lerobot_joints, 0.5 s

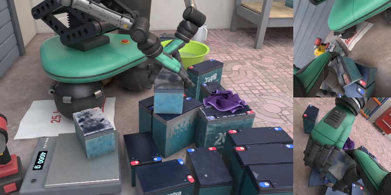R joints 39 31 -47 81 44 -35 -20, 494 -112 257, -9 -3 -100, 67 74 -8, 96, tips 13 -9 124, 23 123 116, 4 113 124, -13 110 121, -37 122 87. L joints 54 11 -60 62 -118 62 66, 454 -29 254, 25 -10 -96, 75 65 13, 96, tips -8 5 121, 23 -120 117, 4 -113 125, -13 -113 120, -37 -121 88. Torso joints 5. Camera 936 -777 671, -53 68 -50, 78 62 1
{"right_j1.pos": 39.3, "right_j2.pos": 31.4, "right_j3.pos": -47.5, "right_j4.pos": 81.4, "right_j5.pos": 44.4, "right_j6.pos": -35.5, "right_j7.pos": -20.1, "right_grip.pos": 100, "right_thumb_x.pos": 13.4, "right_thumb_y.pos": -8.5, "right_thumb_z.pos": 123.7, "right_index_x.pos": 22.9, "right_index_y.pos": 122.7, "right_index_z.pos": 115.7, "right_middle_x.pos": 3.6, "right_middle_y.pos": 113.4, "right_middle_z.pos": 124.1, "right_ring_x.pos": -12.6, "right_ring_y.pos": 109.9, "right_ring_z.pos": 120.6, "right_little_x.pos": -37.2, "right_little_y.pos": 122.0, "right_little_z.pos": 87.1, "left_j1.pos": 53.8, "left_j2.pos": 10.6, "left_j3.pos": -60.0, "left_j4.pos": 62.4, "left_j5.pos": -117.9, "left_j6.pos": 61.9, "left_j7.pos": 66.3, "left_grip.pos": 100, "left_thumb_x.pos": -7.8, "left_thumb_y.pos": 4.5, "left_thumb_z.pos": 120.6, "left_index_x.pos": 23.0, "left_index_y.pos": -120.0, "left_index_z.pos": 117.1, "left_middle_x.pos": 4.4, "left_middle_y.pos": -112.9, "left_middle_z.pos": 124.7, "left_ring_x.pos": -13.3, "left_ring_y.pos": -112.6, "left_ring_z.pos": 119.6, "left_little_x.pos": -36.8, "left_little_y.pos": -120.9, "left_little_z.pos": 88.0, "t1.pos": 5.3}

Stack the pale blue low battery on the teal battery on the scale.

{"right_j1.pos": 39.2, "right_j2.pos": 31.4, "right_j3.pos": -47.5, "right_j4.pos": 81.5, "right_j5.pos": 44.4, "right_j6.pos": -35.5, "right_j7.pos": -20.0, "right_grip.pos": 100, "right_thumb_x.pos": 13.5, "right_thumb_y.pos": -8.2, "right_thumb_z.pos": 123.8, "right_index_x.pos": 22.7, "right_index_y.pos": 113.1, "right_index_z.pos": 120.7, "right_middle_x.pos": 4.4, "right_middle_y.pos": 113.3, "right_middle_z.pos": 125.0, "right_ring_x.pos": -12.3, "right_ring_y.pos": 109.9, "right_ring_z.pos": 120.9, "right_little_x.pos": -36.8, "right_little_y.pos": 121.7, "right_little_z.pos": 87.9, "left_j1.pos": 53.8, "left_j2.pos": 10.6, "left_j3.pos": -60.1, "left_j4.pos": 62.4, "left_j5.pos": -117.9, "left_j6.pos": 61.9, "left_j7.pos": 66.3, "left_grip.pos": 100, "left_thumb_x.pos": 9.2, "left_thumb_y.pos": 9.5, "left_thumb_z.pos": 123.6, "left_index_x.pos": 22.9, "left_index_y.pos": -119.8, "left_index_z.pos": 117.2, "left_middle_x.pos": 4.3, "left_middle_y.pos": -112.7, "left_middle_z.pos": 124.8, "left_ring_x.pos": -13.3, "left_ring_y.pos": -112.5, "left_ring_z.pos": 119.6, "left_little_x.pos": -36.7, "left_little_y.pos": -120.9, "left_little_z.pos": 87.9, "t1.pos": 5.3}
